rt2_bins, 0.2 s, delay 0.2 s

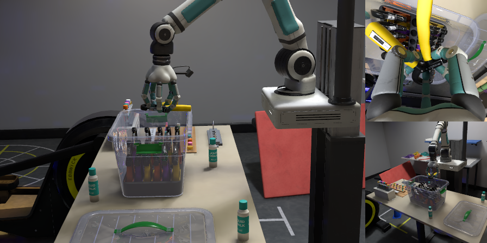R 543 131 291, 6 0 -100, 64 77 4, 36, tips 0 -26 144, 29 -8 144, 18 22 144, -14 19 143, -34 -12 146. Base. Camera 449 1919 718, 1 -97 -26, -100 0 -3

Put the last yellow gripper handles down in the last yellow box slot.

0 104 144 128 126 129 180 220 128 128 128 128 128 128 128 128 128 128 128 128 128 128 128 128 128 128
